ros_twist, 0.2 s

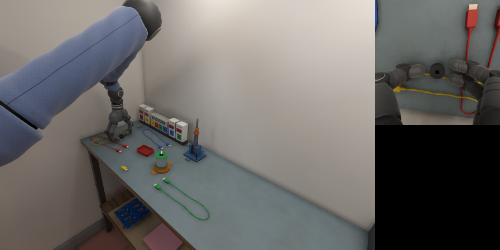R 721 -547 787, 0 0 -100, -57 82 0, 45, tips 0 -35 160, 15 32 161, -15 32 161. Base. Camera -292 -547 1354, 83 -33 -45, -35 -94 4

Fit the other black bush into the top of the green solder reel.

twist: {linear: {x: 0.000, y: 0.000, z: 0.000}, angular: {x: 0.00, y: 0.00, z: 0.00}}
gripper: {position: 0.039}
thumb: {thumb_x: 0.000, thumb_y: 0.000, thumb_z: 0.000}
index: {index_x: 0.000, index_y: -0.011, index_z: 0.002}
middle: {middle_x: 0.000, middle_y: -0.018, middle_z: 0.000}
cmd_vel: {linear: {x: 0.000, y: 0.000}, angular: {z: 0.00}}
